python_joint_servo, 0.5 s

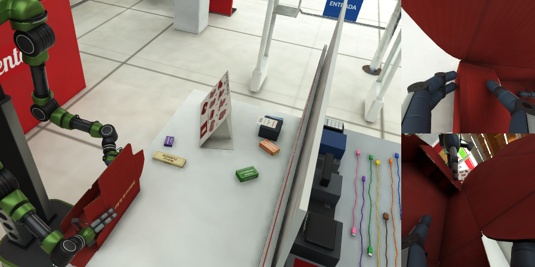R joints 11 19 50 54 -94 -79, 560 -85 78, 28 96 2, 50 -16 85, 126, tips 0 -76 144, 12 74 147, -12 74 147. L joints 4 -15 102 69 -61 41, 523 127 82, 78 -20 -59, -11 -98 18, 54, tips 0 42 144, 12 -28 146, -12 -28 146. Torso joints 686. Base. Camera 1170 -736 1261, -26 72 -65, 92 38 6
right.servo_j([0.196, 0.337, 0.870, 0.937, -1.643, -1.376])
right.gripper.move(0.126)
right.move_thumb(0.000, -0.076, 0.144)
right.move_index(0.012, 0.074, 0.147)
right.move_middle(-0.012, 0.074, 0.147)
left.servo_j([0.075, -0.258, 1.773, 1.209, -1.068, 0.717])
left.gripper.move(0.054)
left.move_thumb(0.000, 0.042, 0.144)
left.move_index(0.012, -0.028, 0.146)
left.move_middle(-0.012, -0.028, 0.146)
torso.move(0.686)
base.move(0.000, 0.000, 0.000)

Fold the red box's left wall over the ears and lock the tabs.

right.servo_j([0.194, 0.333, 0.880, 0.931, -1.637, -1.370])
right.move_thumb(0.000, -0.096, 0.133)
right.move_index(0.012, 0.073, 0.148)
right.move_middle(-0.012, 0.073, 0.147)
left.servo_j([0.059, -0.258, 1.789, 1.164, -1.054, 0.740])
left.gripper.move(0.056)
left.move_thumb(0.000, 0.036, 0.146)
left.move_index(0.012, -0.035, 0.147)
left.move_middle(-0.012, -0.036, 0.147)
torso.move(0.685)
